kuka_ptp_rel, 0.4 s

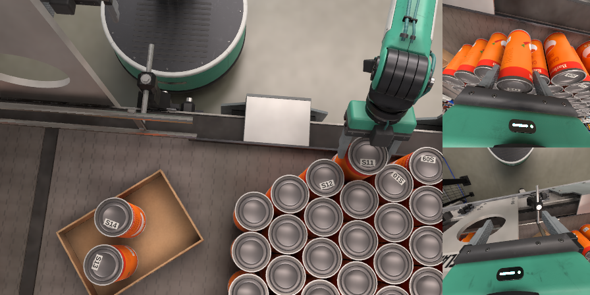R joints 101 24 -83 106 103 -98 84, 501 -29 268, 0 0 -100, 0 100 0, 110. L joints 60 60 -43 84 66 -84 14, 703 519 176, 43 0 -90, 1 100 0, 74. Torso joints 689. Camera 901 261 1074, -20 -2 -98, -8 100 0

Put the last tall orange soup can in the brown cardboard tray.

R: PTP_REL {A1 -0.04, A2 -0.05, A3 -0.04, A4 -0.12, A5 -0.04, A6 0.01, A7 -0.08}
L: PTP_REL {A1 9.96, A2 -2.01, A3 2.13, A4 -2.87, A5 2.66, A6 -10.24, A7 -6.58}
L: GRIP(64.5)
